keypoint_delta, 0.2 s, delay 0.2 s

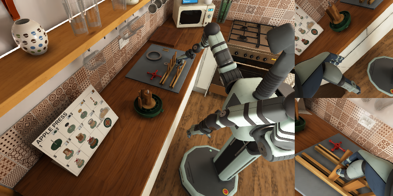R 241 830 1064, -16 94 -29, -91 -3 42, 0, tips 13 29 105, 14 47 106, 5 37 54, -8 34 48. L 269 781 428, 40 92 -2, 84 -37 -40, 81, tips 13 10 103, 18 -89 104, 3 -89 105, -11 -90 102. Base. Camera 941, -1 75 66, 100 1 0

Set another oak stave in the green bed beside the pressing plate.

R500479500495499501503499497t501510497i501490496m500500500r500501499 L500500500500500500500500501 B500500500
